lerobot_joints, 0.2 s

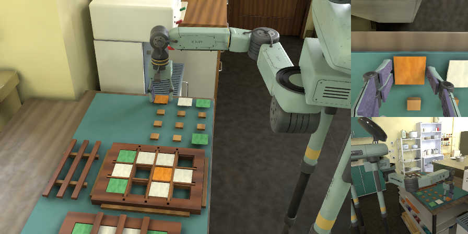R joints 83 95 -88 94 -85 92 -82, 666 -313 797, -1 0 -100, -100 -7 1, 60. Torso joints 583. Base. Camera 401 808 1557, 15 -79 -60, -98 -19 0
{"j1.pos": 82.5, "j2.pos": 94.7, "j3.pos": -88.4, "j4.pos": 94.1, "j5.pos": -85.2, "j6.pos": 91.5, "j7.pos": -82.4, "grip.pos": 50, "t1.pos": 583.2, "forward.pos": 0.0, "left.pos": 0.0, "turn_left.pos": 0.0}

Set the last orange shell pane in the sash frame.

{"j1.pos": 82.5, "j2.pos": 94.7, "j3.pos": -88.4, "j4.pos": 94.1, "j5.pos": -85.2, "j6.pos": 91.5, "j7.pos": -82.4, "grip.pos": 43, "t1.pos": 583.2, "forward.pos": 0.1, "left.pos": -0.1, "turn_left.pos": 0.0}
